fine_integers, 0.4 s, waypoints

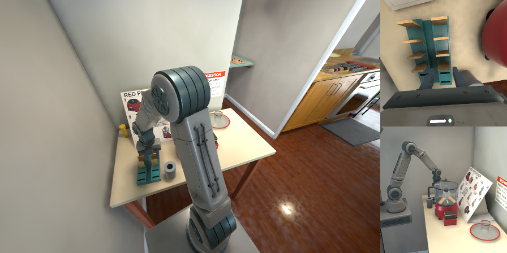R 459 92 99, 0 0 -100, -28 -96 0, 44. Base. Camera -2 110 684, 66 -36 -66, -48 -88 0
45934,9212,9894,-31099,4376,-67,4437,0,0,0

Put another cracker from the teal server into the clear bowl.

45903,9143,7558,-31051,4354,12,4437,0,-1,1
